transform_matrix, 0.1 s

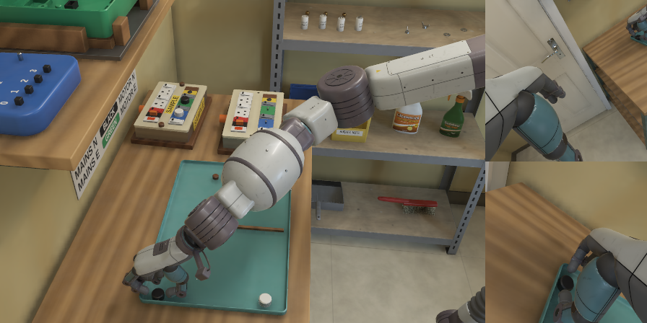R 848 142 13, 4 0 -100, 100 3 4, 21, tips 24 30 134, 25 87 136, 9 54 92. L 459 576 291, 0 0 -100, -100 0 0, 119, tips 21 14 152, 30 -130 154, 6 -130 154. Base. Camera 580 802 953, 9 -77 -63, -99 -12 1
right matrix: -0.027 0.999 0.043 0.848 1.000 0.027 0.004 0.142 0.003 0.043 -0.999 0.013; gripper: 0.021; thumb: 0.024 0.030 0.134; index: 0.025 0.087 0.136; middle: 0.009 0.054 0.092
left matrix: 0.000 -1.000 -0.002 0.459 -1.000 0.000 0.004 0.576 -0.004 0.002 -1.000 0.291; gripper: 0.119; thumb: 0.021 0.014 0.152; index: 0.030 -0.130 0.154; middle: 0.006 -0.130 0.154
base: 0.000 0.000 0.000

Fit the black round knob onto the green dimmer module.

right matrix: -0.026 0.999 0.044 0.847 1.000 0.026 0.004 0.142 0.003 0.044 -0.999 0.013; gripper: 0.019; thumb: 0.024 0.031 0.134; index: 0.025 0.085 0.135
left matrix: 0.000 -1.000 -0.003 0.459 -1.000 0.000 0.004 0.576 -0.004 0.003 -1.000 0.291
